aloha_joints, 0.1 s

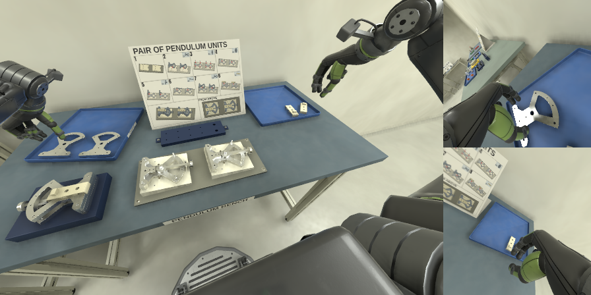R joints 126 86 -93 103 82 -89 28, 423 -478 182, 1 1 -100, 97 -23 1, 15, tips 15 32 124, 24 62 125, 6 62 126, -10 40 66, -21 39 59. L joints 94 36 -86 58 51 -98 88, 634 399 66, 1 2 -100, -32 -95 -2, 54, tips 15 -13 124, 24 -81 126, 6 -81 125, -10 -40 66, -21 -39 60. Torso joints 290. Base. Camera 97 -27 408, 64 -22 -74, -33 -94 0
[1.646, 0.637, -1.492, 1.020, 0.882, -1.711, 1.534, 0.56, 0.015, -0.013, 0.124, 0.024, -0.081, 0.126, 0.006, -0.081, 0.125, -0.010, -0.040, 0.066, -0.021, -0.039, 0.060, 2.198, 1.503, -1.621, 1.797, 1.428, -1.546, 0.489, 0.16, 0.015, 0.032, 0.124, 0.024, 0.062, 0.125, 0.006, 0.062, 0.126, -0.010, 0.040, 0.066, -0.021, 0.039, 0.059, 0.290, 0.000, 0.000, 0.000]

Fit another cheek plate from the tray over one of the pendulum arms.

[1.646, 0.637, -1.492, 1.020, 0.882, -1.711, 1.535, 0.56, 0.015, -0.012, 0.124, 0.024, -0.082, 0.125, 0.006, -0.081, 0.125, -0.010, -0.040, 0.066, -0.021, -0.039, 0.059, 2.197, 1.501, -1.619, 1.800, 1.409, -1.556, 0.512, 0.16, 0.015, 0.032, 0.124, 0.023, 0.062, 0.126, 0.006, 0.062, 0.126, -0.010, 0.040, 0.065, -0.021, 0.039, 0.059, 0.290, 0.000, 0.000, 0.000]
